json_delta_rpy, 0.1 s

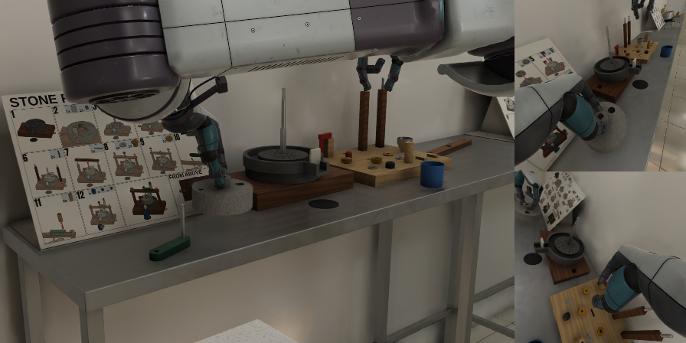R 689 -271 243, 0 0 -100, 76 65 0, 16, tips 21 33 153, 23 84 155, 9 55 93. L 615 265 107, -16 -29 -94, -78 63 -6, 10, tips 19 -37 153, 23 -82 155, 9 -54 79. Base. Camera -373 957 419, 76 -60 -25, -62 -78 0

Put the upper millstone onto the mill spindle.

{"right": {"grip": 0.13}, "left": {"position": {"x": 2.6, "y": -17.0, "z": 15.2}, "rotation": {"roll": 0.0, "pitch": 0.0, "yaw": 0.1}, "grip": 0.00}}
